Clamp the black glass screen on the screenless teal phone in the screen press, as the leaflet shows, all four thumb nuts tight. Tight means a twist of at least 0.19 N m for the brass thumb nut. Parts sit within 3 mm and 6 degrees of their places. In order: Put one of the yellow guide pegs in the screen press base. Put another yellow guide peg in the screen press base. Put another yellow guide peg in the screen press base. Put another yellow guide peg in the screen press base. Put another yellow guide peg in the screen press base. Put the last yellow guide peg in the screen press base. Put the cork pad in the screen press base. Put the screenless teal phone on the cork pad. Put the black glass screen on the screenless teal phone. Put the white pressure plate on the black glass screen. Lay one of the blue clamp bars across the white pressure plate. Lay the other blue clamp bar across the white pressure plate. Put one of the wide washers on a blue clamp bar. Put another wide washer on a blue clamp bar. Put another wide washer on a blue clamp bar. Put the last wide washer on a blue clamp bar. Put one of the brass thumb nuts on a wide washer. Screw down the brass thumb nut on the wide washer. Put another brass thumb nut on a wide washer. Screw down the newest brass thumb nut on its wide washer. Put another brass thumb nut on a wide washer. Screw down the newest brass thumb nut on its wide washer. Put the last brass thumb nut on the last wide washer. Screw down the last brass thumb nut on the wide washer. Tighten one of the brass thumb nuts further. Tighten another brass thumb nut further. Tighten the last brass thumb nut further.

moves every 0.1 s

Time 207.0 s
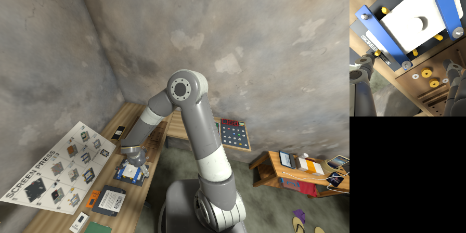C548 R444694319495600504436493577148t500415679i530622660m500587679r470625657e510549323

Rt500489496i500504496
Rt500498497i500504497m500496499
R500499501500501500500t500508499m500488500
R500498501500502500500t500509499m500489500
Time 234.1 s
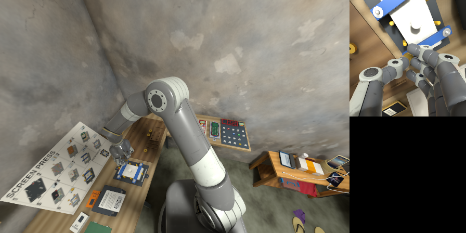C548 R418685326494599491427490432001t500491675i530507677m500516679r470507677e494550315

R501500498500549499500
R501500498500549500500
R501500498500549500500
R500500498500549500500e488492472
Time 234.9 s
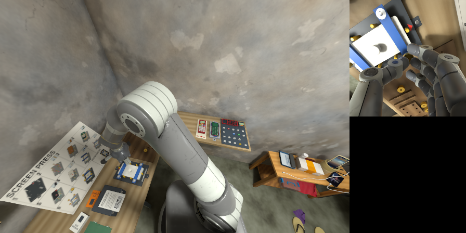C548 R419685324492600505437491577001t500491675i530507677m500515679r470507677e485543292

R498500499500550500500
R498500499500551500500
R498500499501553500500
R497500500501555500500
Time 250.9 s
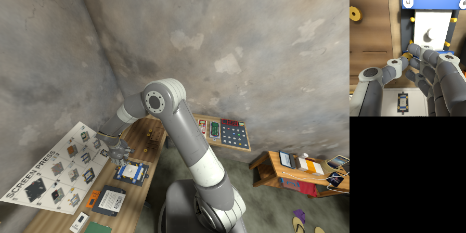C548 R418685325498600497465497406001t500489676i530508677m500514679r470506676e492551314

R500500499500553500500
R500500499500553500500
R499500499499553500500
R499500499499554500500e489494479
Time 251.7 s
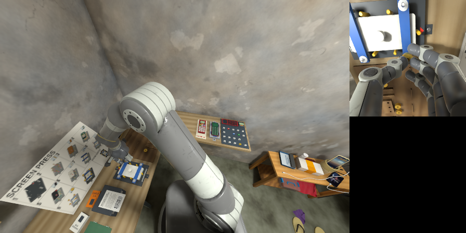C548 R418685325497600501410497543001t500489676i530508677m500514679r470506676e484546298

R499500500500555500500
R499500501500556500500
R499500501501557500500
R499500501501557500500
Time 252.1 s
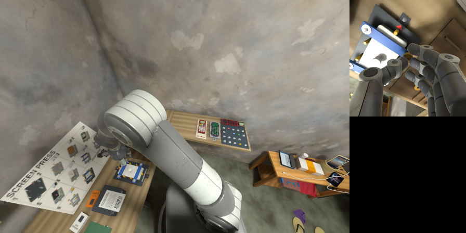C548 R418685325499600503474497597001t500489676i530508677m500513679r470506676e479546289

R499500501500557500500
R500500501500557500500
R500500501501557500500
R500500501501558500500
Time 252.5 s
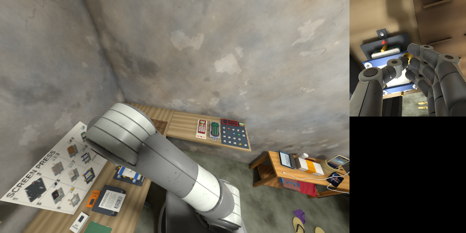C548 R418685325502600502559497581001t500489676i530508677m500513679r470506676e474548280

R500500501501557500500
R501500501501550500500t500506498m500495498r500501501
R501500501500539500500t500500498i500503500m500498498r500505501
Rt500495500i500507501m500501499r500509502
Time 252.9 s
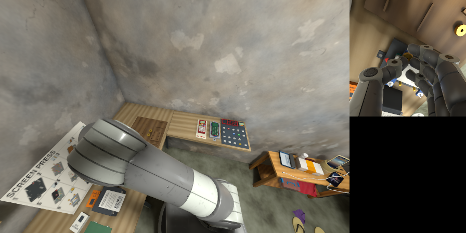C548 R418685325503600500598497518001t500489676i530508677m500514679r470507677e470550274

R501499501501493500500t500493500i500508501m500502499r500509501
R501498501501472500500t500493501m500503500
R500499500500457500500
R500500501500449500500t500498500
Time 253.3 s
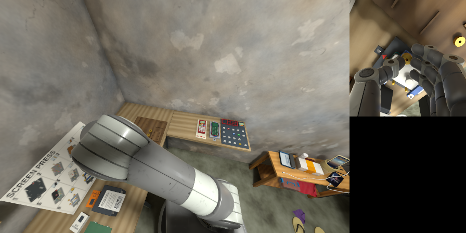C548 R418685325503600502586497551010t500482676i530516678m500516678r470516678e472549277

R500500501500447500500
R500499499500447500500
R499499500500448500500
R500500500500448500500
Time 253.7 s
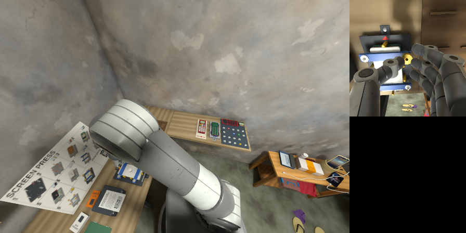C548 R418685325501600504521496598011t500482676i530516678m500516678r470516678e477547284

R500500500500448500500
R500500500500448500500
R500500500500447500500
R500500500500448500500
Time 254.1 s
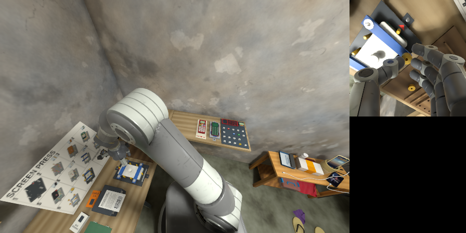C548 R418685325498600503442496582011t500482676i530516678m500516678r470516678e482546292

R500499500499448500500
R500499500499447500500
R500500500500448500500
R500500499500448500500
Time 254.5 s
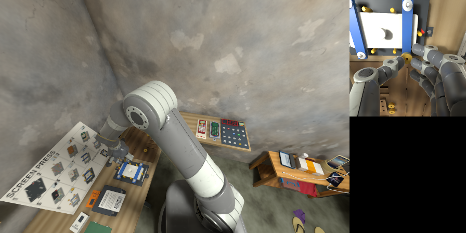C548 R418685325496600501403496524011t500482676i530516678m500516678r470516678e486546301

R500500499500448500500
R501500500500448500500e507505516
R501500500500447500500
R500500499500447500500
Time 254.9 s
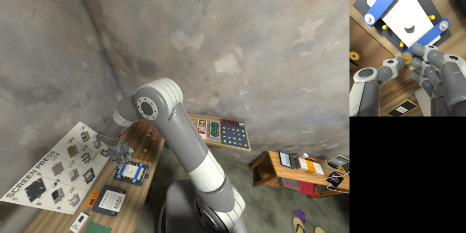C548 R418685325497600498422496437011t500482676i530516678m500516678r470516678e490548309

R501501500500448499500
R500501500500448500500t500505500i500495500m500495500r500495500
R500500500500448500500
R501500500500454500500i500495500r500495500
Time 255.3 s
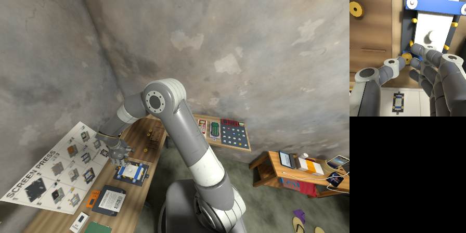C548 R418685325499600497482497402008t500484676i530514678m500514678r470514678e493552316

R500501500500464500500t500505500i500495500m500499500r500495500
R500501500500484500500t500505500i500495500m500501500r500495500
R501501500500508500500
R501501500500528500500t500502499i500499500m500498500r500499500
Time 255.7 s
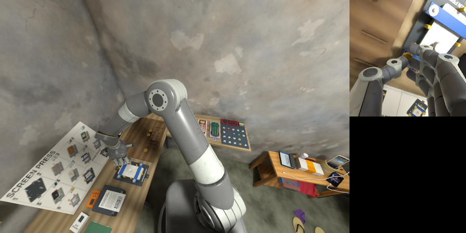C548 R418685325500600497517497402000t500489676i530508678m500512678r470508678e494553319

R500501499500544500500t500504498i500499499m500496500r500499499
R499501499500551500500t500506497i500499499m500495499r500498499
R499501500500553500500
R499501500500553500500i500499499r500499499
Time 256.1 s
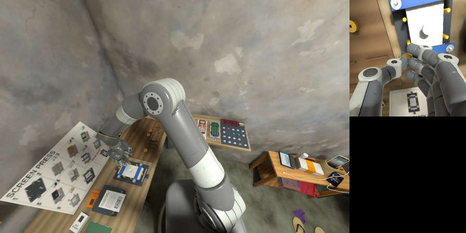C548 R418685325498600497456497410000t500488676i530507677m500510678r470506677e491550313

R500501499500553500500t500506497
R499501499500553500500
R499501499500553500500
R499501500500553500500
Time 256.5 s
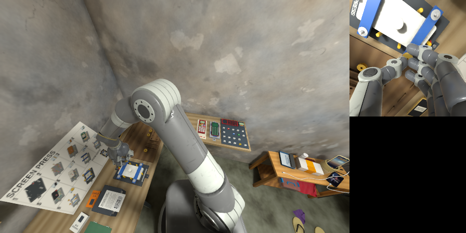C548 R418685325497600500402497482000t500488676i530506676m500509677r470506676e488547305

R499501500500552501500
R499501500500552501500
R499501500500553500500e487498477
R499501500500553500500
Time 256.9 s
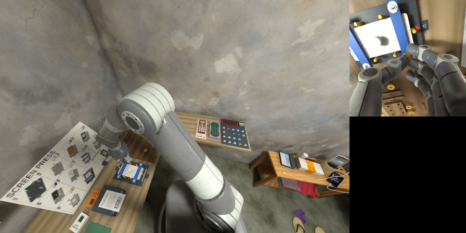C548 R418685325497600502419497559000t500488676i530506676m500509677r470506676e483546296

R499501500500553500500
R499501501500553500500
R499501501501553500500
R499501501501552500500
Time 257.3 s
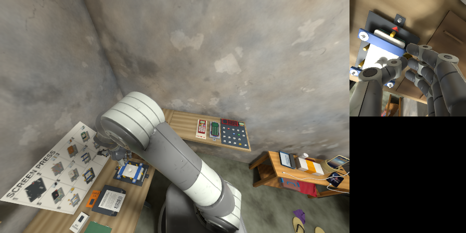C548 R418685325499600503478497598000t500488676i530506676m500509677r470506676e478546287

R500501501500552500500
R500501501500553500500
R500501501501553500500
R500501501501553500500
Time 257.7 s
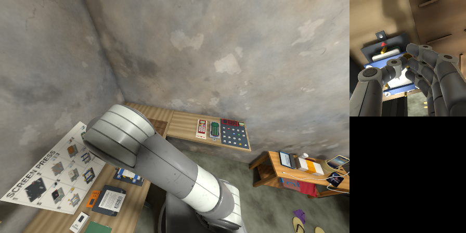C548 R418685325502600502564497577000t500488676i530506676m500509677r470506676e473548280

R501501501500553500500
R501501501500547500500t500505497i500501500m500499499r500501500
R501501501500536500500t500500499i500505501m500502500r500505501
R501501501500522500500t500495500i500509502m500506501r500509502
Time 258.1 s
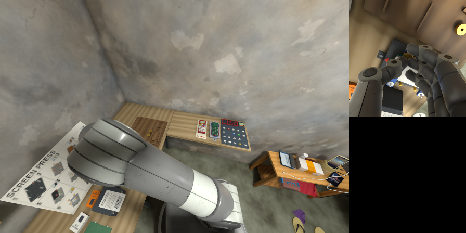C548 R418686325503600500598497517000t500488675i530507677m500510677r470507677e470550274

R501500501501509499500t500493500i500509501m500506501r500509501
Rt500494501i500506501m500507502r500506501
R500500499500500500500
R501501500m500505501
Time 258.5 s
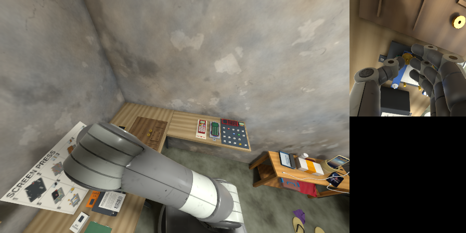C548 R418685325503600501600497509009t500482676i530515678m500515678r470515678e469551273

Rm500503501
R500496500500499500500t500498500i500502500m500502500r500503500
R501488500500498500500t500497500
R504485503500488500500t500498500i500502500r500502500
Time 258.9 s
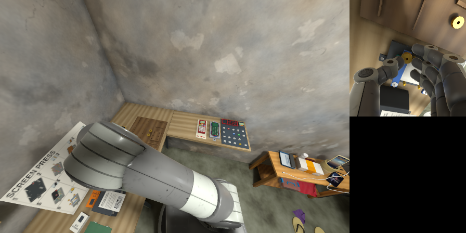C548 R419683325503600501599497510014t500481676i530517678m500518678r470517678e470550272

R509487508500471500500
R512491511500458499500
R514494512500452499500
R515496512500451500500
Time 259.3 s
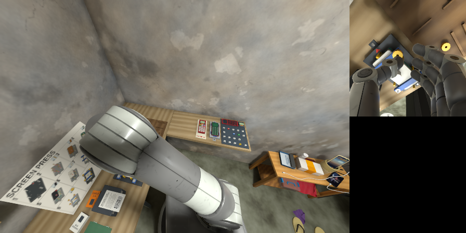C548 R423679329503600503577496564015t500480676i530518678m500518678r470518678e477545278

R515497512500451500500
R515498512500450500500
R515500512500450500500
R515500513501451500500
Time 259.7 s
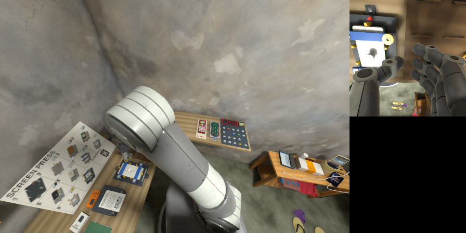C548 R430678335500600504510496599015t500480676i530518678m500518678r470518678e485541287

R516501512501451500500
R515502512500451500500
R515504512500452500500
R514505512500453500500
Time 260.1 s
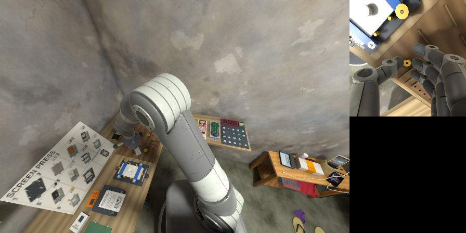C548 R436679340497600504439494579015t500480676i530518678m500518678r470518678e494539296

R514506512500453500500
R514508512500453500500
R514511512500455500500
R512513510500462500500
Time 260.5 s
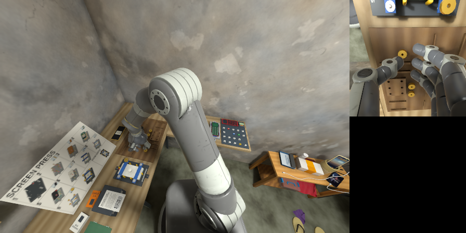C548 R442682345495600502404495527015t500480676i530518678m500518678r470518678e501541307

R508514506500475500500
R504511503500487501500
R501506501500495500500
hold
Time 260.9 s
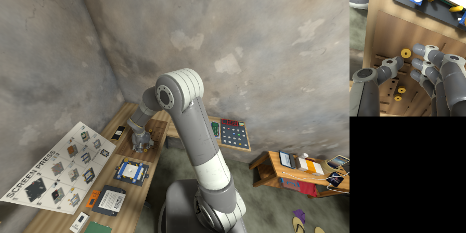C548 R445688348494600500400494494015t500480676i530518678m500518678r470518678e502544312

hold
hold
R501507499
R502515498
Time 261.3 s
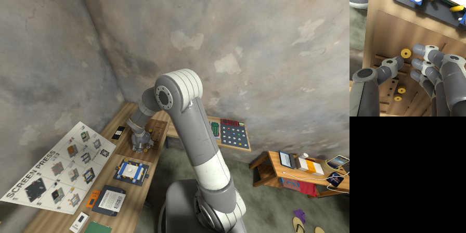C548 R445688348494600500400494494015t500480676i530518678m500518678r470518678e502544313

R501517499
R501513500t500504500i500495500m500495500r500495500
R500507500500500501500t500505500m500494500
R500503500t500505500i500495500r500495500e497501499
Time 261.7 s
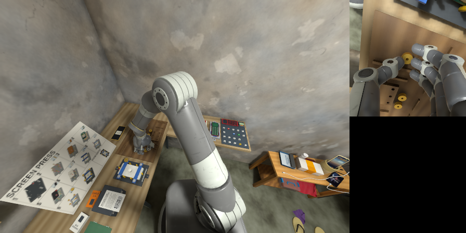C548 R445695347494600500400494494010t500482676i530515678m500515678r470515678e500547315

R500501500t500505500i500494500m500494500r500494500e497500498
Rt500505500i500495500m500494500r500495500
Rt500505500i500494500m500497500r500494500
Rt500506500m500499499
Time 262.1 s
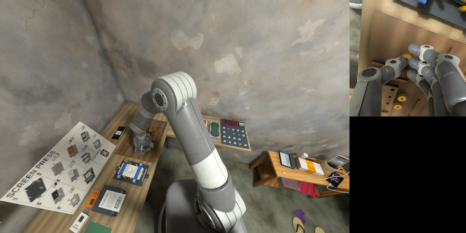C548 R445695347494600500400494494001t500487676i530509678m500512679r470509678e499547315

Rt500502499i500499499m500496498r500499499
Rt500504498i500499499m500494498r500499499
hold
R500496500
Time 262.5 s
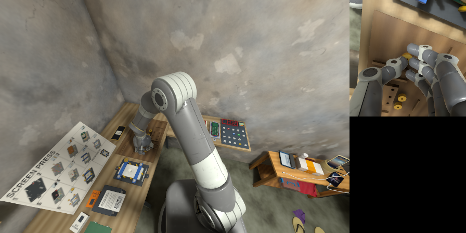C548 R445695347494600500400494494001t500488676i530507678m500512680r470507678e499547315

R500490499500499500500
R500481495500493500500
R499474489500485500500
R497473481500472500500
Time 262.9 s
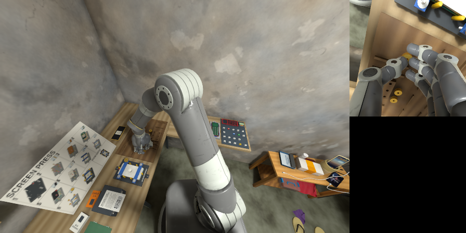C548 R445687345494600499402494482001t500488676i530507678m500512680r470507678e503543311

R496476474500461500500
R496482470500457500500
R495487468500455499500
R495490469500455499500
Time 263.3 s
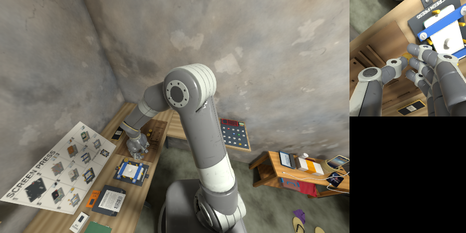C548 R443679332496600497433495426001t500488676i530507678m500512680r470507678e509538308

R495492469499455500500
R495494469499454500500
R496496469500454500500
R495498468500454500500
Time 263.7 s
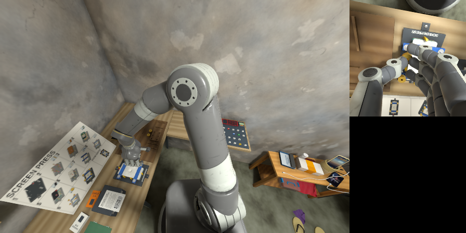C548 R441676318499600495498495400001t500488676i530507678m500512680r470507678e511537308

R495499468500455499500
R495501468500455499500
R495503468499455500500
R495505471499459500500e490505502
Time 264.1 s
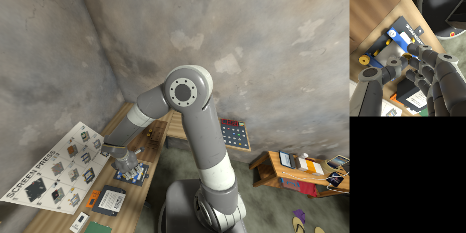C548 R440676305503600496556495417001t500488676i530507678m500512680r470507678e508539309

R496507475500464500500
R497508482500475500500
R499508489499486500500
R500505496499493500500
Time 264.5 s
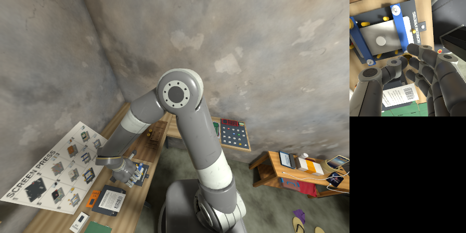C548 R438680295505600497589494454001t500488676i530507678m500512680r470507678e504541310

hold
hold
hold
R501502500
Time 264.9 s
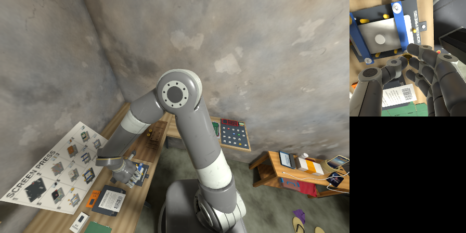C548 R438680295505600497589494456001t500488676i530507678m500512680r470507678e503542310

R502505500499500501500
R501507500
R500507501
R500506500
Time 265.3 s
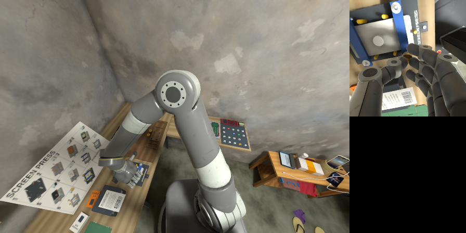C548 R438684295505600496590494456001t500488676i530507678m500512680r470507678e503543312

R500505499
R501503500
hold
hold
R500501500500513500500t500506497i500499499m500493497r500499499
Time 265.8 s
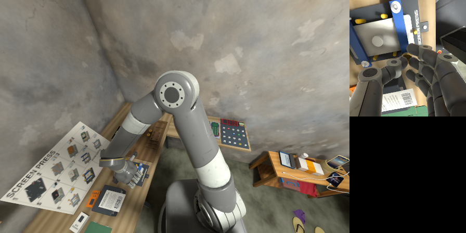C548 R438684295504600496590494456001t500488676i530507678m500512680r470507678e502544312

R500501500500527500500
R501500500500540500500i500499499r500499499
R501500500500550500500
R501500500500553500500
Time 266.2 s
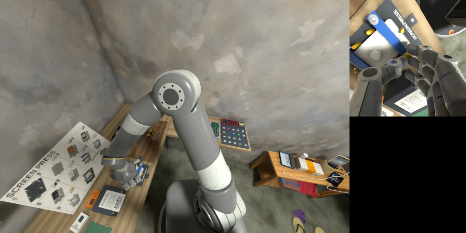C548 R438684295501600494550494414001t500488675i530506676m500512680r470505676e502541308

R501500500500554500500
R501500500500554500500
R501500500500553500500
R500500500500552500500
